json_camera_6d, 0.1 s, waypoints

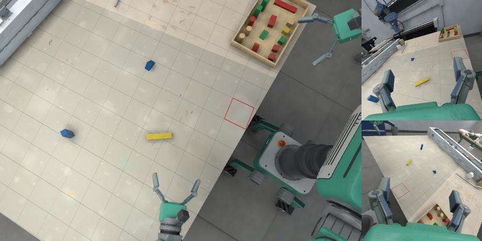R 368 -230 782, -85 28 45, -26 -96 9, 116. L -12 174 821, 12 -91 39, 97 19 15, 116. Base. Camera 1120, 0 -18 -98
{"right": {"position": [0.368, -0.230, 0.782], "rotation": [-0.453, 0.037, -0.891, -0.263, -0.960, 0.094], "gripper": 0.116}, "left": {"position": [-0.012, 0.174, 0.821], "rotation": [0.207, -0.362, -0.909, 0.972, 0.186, 0.147], "gripper": 0.116}, "base": [0.000, 0.000, 0.000]}

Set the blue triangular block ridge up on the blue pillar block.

{"right": {"position": [0.367, -0.231, 0.783], "rotation": [-0.454, 0.037, -0.890, -0.263, -0.960, 0.094], "gripper": 0.116}, "left": {"position": [-0.013, 0.174, 0.822], "rotation": [0.207, -0.362, -0.909, 0.971, 0.187, 0.146], "gripper": 0.116}, "base": [0.024, 0.012, -0.034]}
